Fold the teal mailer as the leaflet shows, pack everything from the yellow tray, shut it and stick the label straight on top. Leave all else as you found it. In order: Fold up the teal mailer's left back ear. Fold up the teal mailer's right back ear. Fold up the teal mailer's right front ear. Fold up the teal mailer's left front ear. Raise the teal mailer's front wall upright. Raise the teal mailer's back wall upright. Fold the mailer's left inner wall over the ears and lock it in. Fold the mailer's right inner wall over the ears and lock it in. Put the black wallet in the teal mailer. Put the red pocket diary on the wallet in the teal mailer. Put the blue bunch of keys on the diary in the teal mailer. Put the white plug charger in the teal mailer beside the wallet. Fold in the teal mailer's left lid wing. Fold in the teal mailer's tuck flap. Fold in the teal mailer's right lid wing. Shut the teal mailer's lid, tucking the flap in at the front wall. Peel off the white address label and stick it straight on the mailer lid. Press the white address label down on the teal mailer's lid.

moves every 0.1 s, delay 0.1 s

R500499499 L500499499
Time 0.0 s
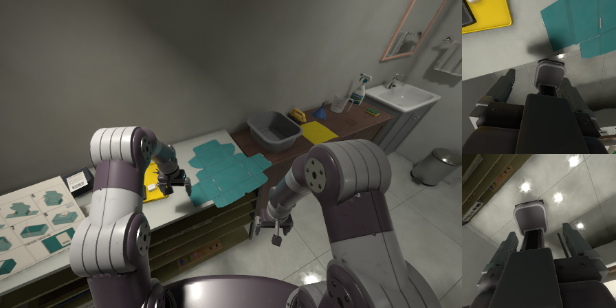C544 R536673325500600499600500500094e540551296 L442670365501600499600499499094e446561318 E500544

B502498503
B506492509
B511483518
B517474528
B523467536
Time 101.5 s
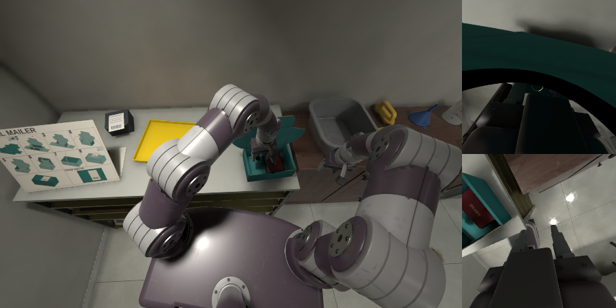C559 R596671335503599514598500481048e568564287 L535682356499600500599501514047e502573321 E509559

L537533507
L514542502
L502532500
L500516500
L499506499
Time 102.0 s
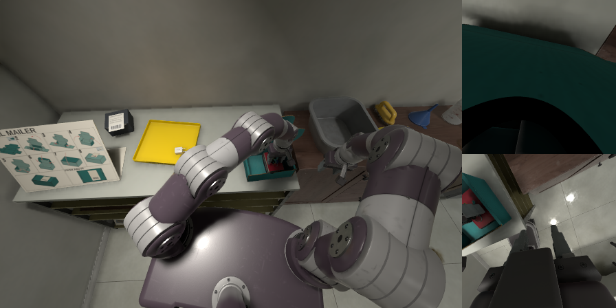C559 R596671335503599514598500481048e568564286 L551697358499600499599501514047e512594323 E509559

hold
hold
hold
L499501499500500500510
L499501499500500500509
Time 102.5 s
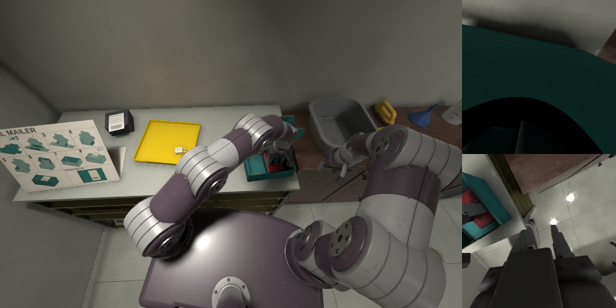C559 R596671335503599514598500481048e568564287 L551699359500600500599500514047e512595324 E509559

hold
hold
hold
hold
L499481499
L497461498
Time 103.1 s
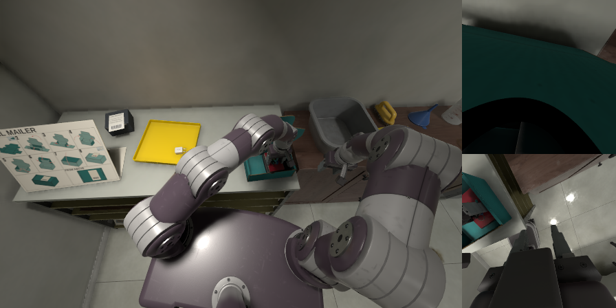C559 R596671335503599514598500481048e568564287 L551699359500600499599500514056e512595324 E509559

L487452495
L472458492
L455475490
L442492488
L436500488500498500500
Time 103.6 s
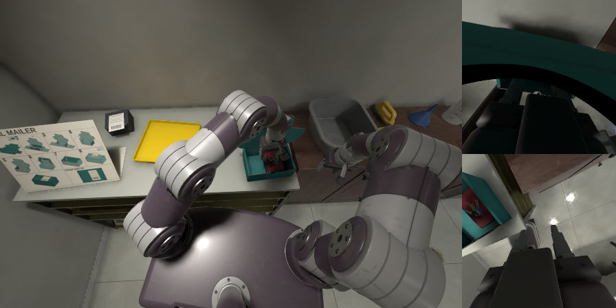C559 R596671335502599514598500481048e568564287 L538680356501600500599499514056e504574321 E509559

L435502488500495500500
L435502487499486501500
L435502487499476501500
L435503492499471501500
L435504499500470501500
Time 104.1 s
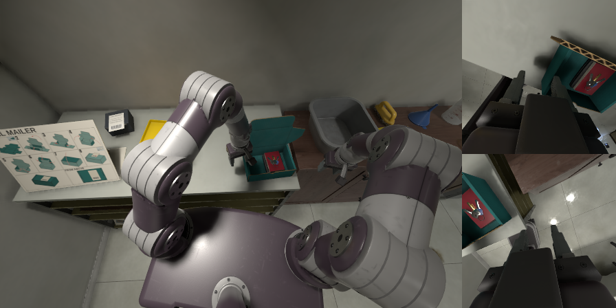C559 R596671335502599514598500481048e568564287 L504681350501600500592499539056e487563321 E509559

L438507511500470501500
L440510520500471501500
L440511525500471501500
L440511526500470501500
L441511526500470501500
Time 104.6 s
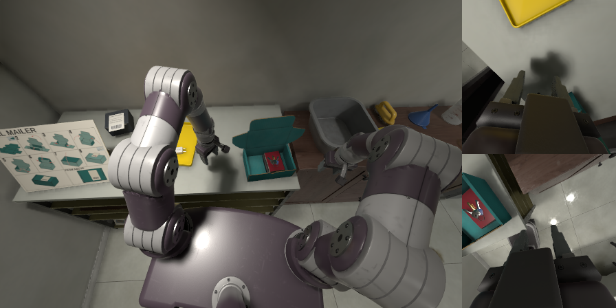C559 R596671335503599514598500481048e569564287 L472686359501600500559500581056e468565329 E509559

L441511526501470501500
L441511526501471501500
L442510525501471501500
L447509523500470501500
L455508520500472501500
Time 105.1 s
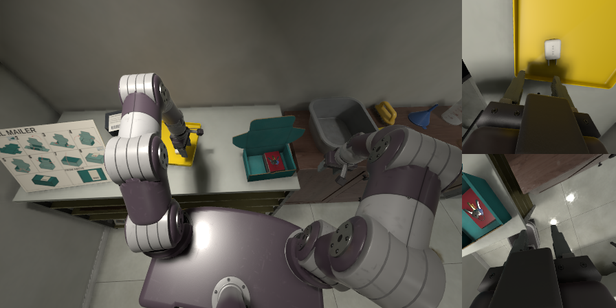C559 R596671335503599514598500481048e569564287 L445692372501600500514500599056e448574337 E509559

L473505511501482501500
L490501503
hold
L500498499500500501500
hold
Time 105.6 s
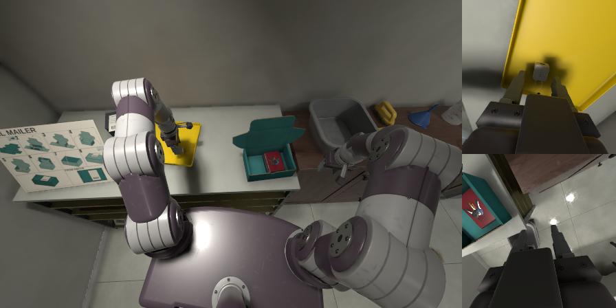C559 R596671335503599514598500481048e569564286 L433695377501600500487500599056e441579339 E509559

hold
hold
hold
L501499499
hold
L501499499
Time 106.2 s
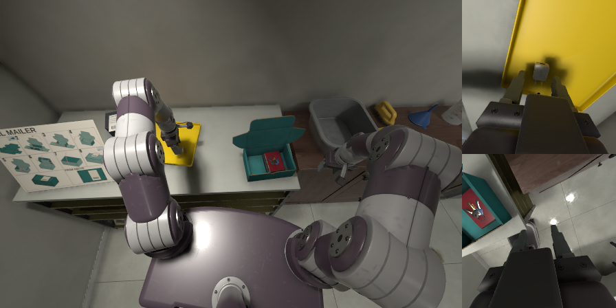C559 R596671335503599514598500481048e569564287 L433695377500600500487500599056e441579339 E509559

hold
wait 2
L500506501
L499512503
L499515503
L500515501
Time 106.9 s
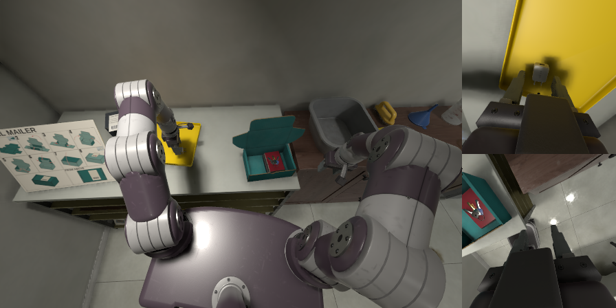C559 R596671335503599514598500481048e569564287 L433697378500600500487500599056e441581340 E509559

L500515499
L500514498
L500508499
hold
hold
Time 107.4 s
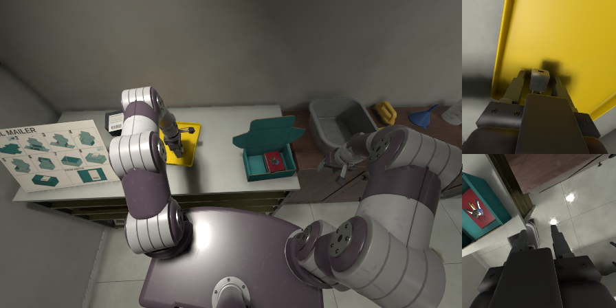C559 R596671335503599514598500481048e569564286 L433705378500600500487500599056e441588342 E509559

L500499499500500500492
hold
L500499499500500500492
hold
L500499499500500500492
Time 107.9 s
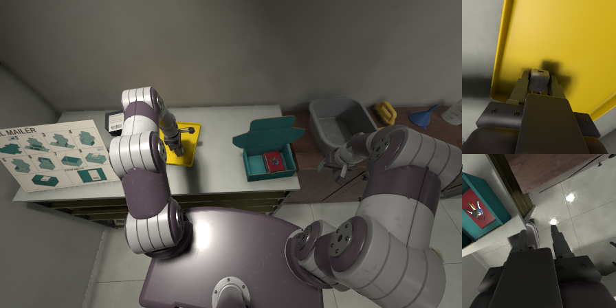C559 R596671335503599514598500481048e569564287 L433705379500600500487500599042e441588342 E509559

hold
L500499500501500500492
hold
L500499499500500500492
hold
hold
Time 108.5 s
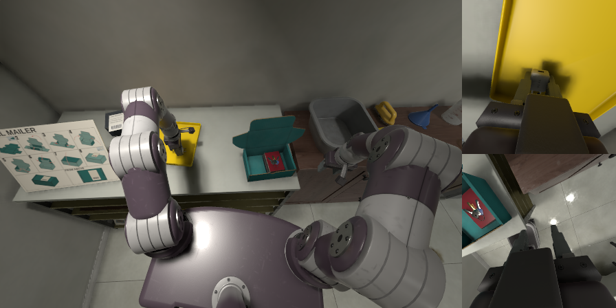C559 R596671335503599514598500481048e569564287 L433705379500600500487500599032e441588342 E509559

L504479497500503500500
L510462493500508500500
L529464484500518500500
L547477474499528500500
L557484470499533500500
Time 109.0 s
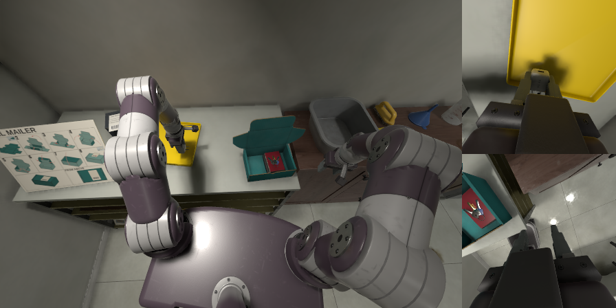C559 R596671335503599514598500481048e569564286 L439694376500600501501499600032e445577338 E509559

L559486469499534499500
L559487469499534499500
L558487468499534499500
L559487468499534499500
L559487469499534499500
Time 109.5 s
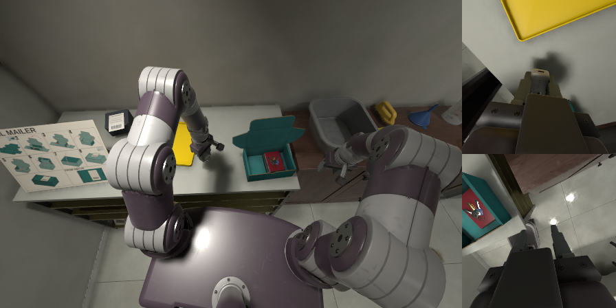C559 R596671335503599514598500481048e569564287 L472686358499600500563500577032e464565330 E509559

L560489474500534499500
L561491481500534499500
L563494495499534499500
L564498508499532499500
L565500515500520499500
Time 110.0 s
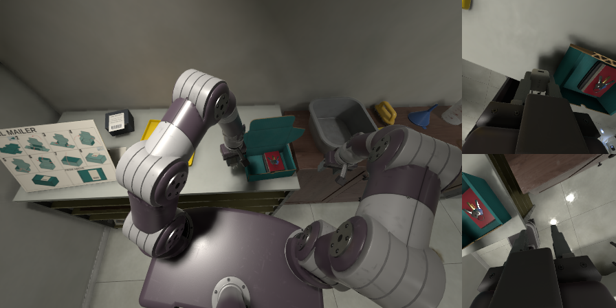C559 R596671335503599514598500481048e568564287 L504681350499600500597501526032e484562321 E509559

L562503516
L549519512
L533538507
L516548503
L505547501
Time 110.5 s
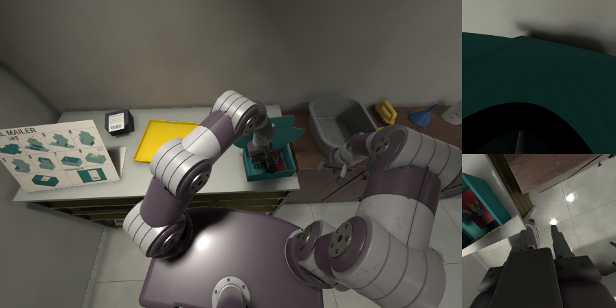C559 R596671335503599514598500481048e568564287 L528690356499600500599501514032e500577324 E509559

L500532500
L499516499
L499506498
hold
hold
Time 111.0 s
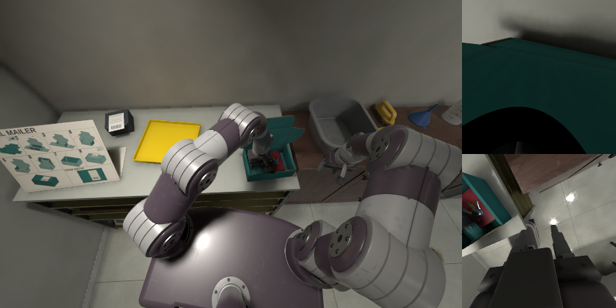C559 R596671335503599514598500481048e568564287 L530705356500600500599500514032e503589327 E509559

hold
hold
hold
L498499500
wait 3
L499499499500501500510
L499499499500501500509
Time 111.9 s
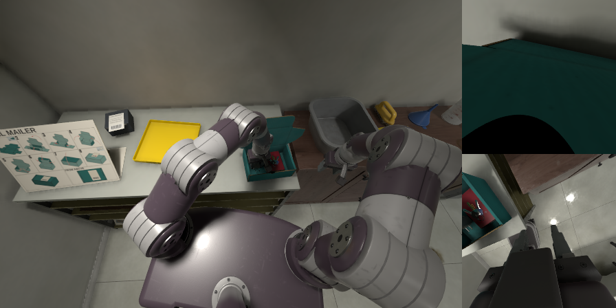C559 R596671335503599514598500481048e568564287 L530705356500600500599500514032e503589327 E509559

L499499499500500500500
hold
hold
hold
L499481498
L499461497
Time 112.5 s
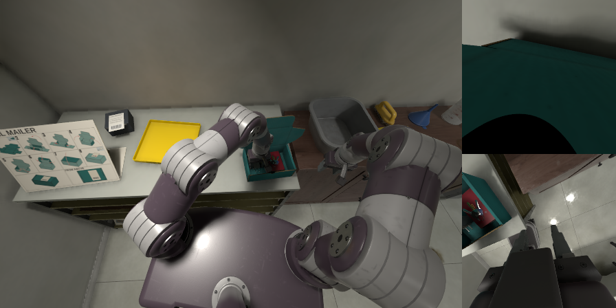C559 R596671335503599514598500481048e568564287 L530705356500600500599500514041e503589327 E509559

L499448496
L494445495
L477454493
L459468492
L452480492
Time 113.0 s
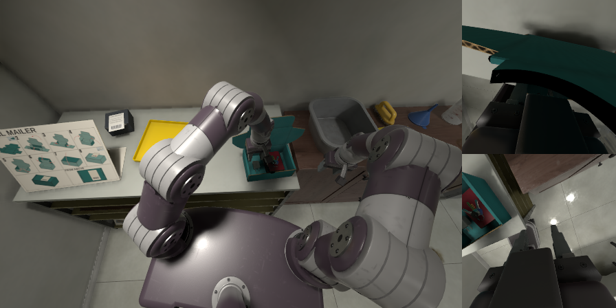C559 R596671335502599514598500481048e568564287 L526681355500600501599499514041e497569321 E509559

L455488492
L472494495
hold
hold
hold
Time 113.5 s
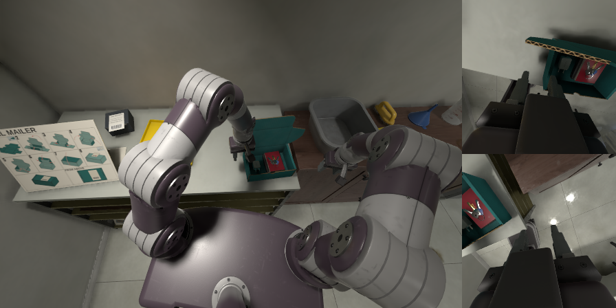C559 R596671335503599514598500481048e569564287 L510675352500600500599500514041e487560319 E509559

B500499501
B499493506
B497481515
L501499498 B494467526
B493455535
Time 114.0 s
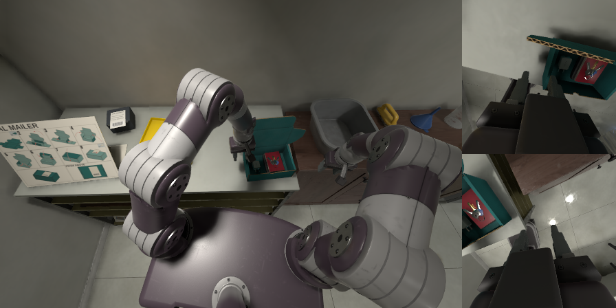C559 R597671335503599514598499481048e570564286 L511676352501600500599499514041e488560319 E509559

B492446542
B492440546
B492439547
B492441546
B492447542
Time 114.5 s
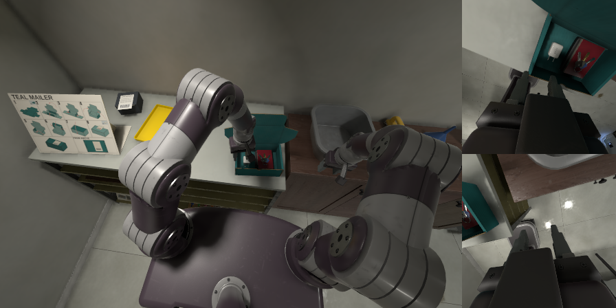C559 R596671336503599514598500481048e565564287 L509675353500600500599500514041e485560321 E509559

B493456535
B495468525
B497481515
hold
hold
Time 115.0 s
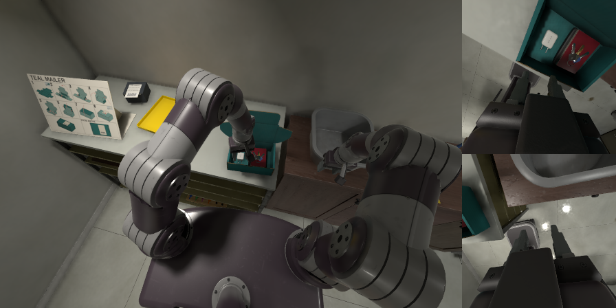C559 R595672336502599514598500481048e566564288 L508675353500600500599500514041e485560320 E509559

hold
hold
hold
hold
hold
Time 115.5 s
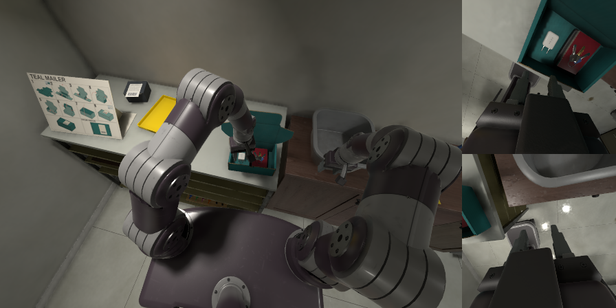C559 R596671335503599514598500481048e568564287 L510675352500600500599500514041e487560319 E509559

hold
hold
hold
L487497510
R497500499 L474495522500501500500
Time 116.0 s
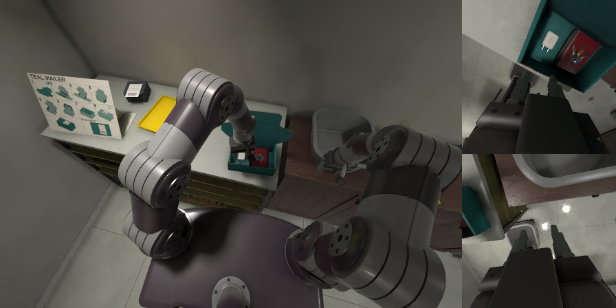C559 R596671335503599514598500481048e569564287 L510675352500600500599500514041e487560319 E509559

R482501503e495496505 L465494530502506499500e489501507
R465503506500499500500 L461494534505514497460e474499512
R453505507 L459493536507522495500
R447507508 L459493535509528495500
R445507509500499500500 L463493537511531495500
